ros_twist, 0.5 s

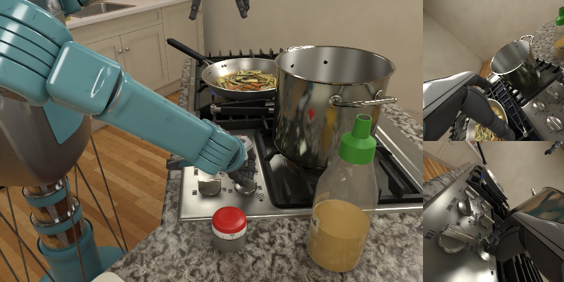R 562 -211 37, 22 14 -96, 38 90 22, 3, tips 17 37 124, 20 57 125, 4 54 126. L 525 30 328, 0 0 -100, -100 0 0, 96, tips 15 12 123, 21 -106 124, 4 -106 125. Camera 496 -765 481, 0 85 -53, 100 -2 -4

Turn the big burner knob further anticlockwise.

right_twist: {linear: {x: -0.001, y: 0.001, z: 0.038}, angular: {x: -0.01, y: 0.01, z: -0.23}}
right_gripper: {position: 0.012}
right_thumb: {thumb_x: 0.001, thumb_y: -0.050, thumb_z: 0.018}
right_index: {index_x: 0.001, index_y: 0.041, index_z: 0.014}
right_middle: {middle_x: -0.001, middle_y: 0.028, middle_z: 0.007}
left_twist: {linear: {x: 0.000, y: 0.000, z: 0.000}, angular: {x: 0.00, y: 0.00, z: 0.00}}
left_gripper: {position: 0.096}
left_thumb: {thumb_x: 0.000, thumb_y: 0.000, thumb_z: 0.000}
left_index: {index_x: 0.000, index_y: 0.000, index_z: 0.000}
left_middle: {middle_x: 0.000, middle_y: 0.000, middle_z: 0.000}
